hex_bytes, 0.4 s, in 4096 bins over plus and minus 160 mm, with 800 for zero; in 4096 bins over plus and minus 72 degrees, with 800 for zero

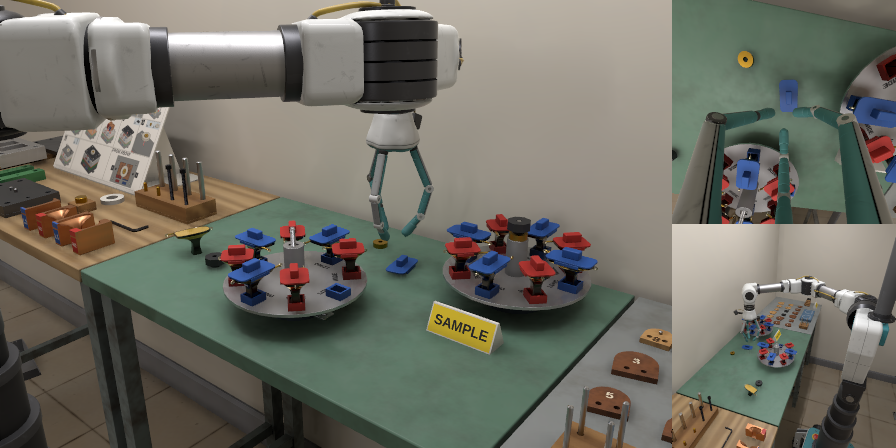R 84 416 1036, 0 100 0, 48 0 -88, 32, tips 0 -22 199, 19 11 200, -19 11 199. Base. Camera 496, -1 36 93, 100 3 0

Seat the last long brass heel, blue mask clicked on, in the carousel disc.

83680691B7F88067F7D1F800800800800800800800800800800800800
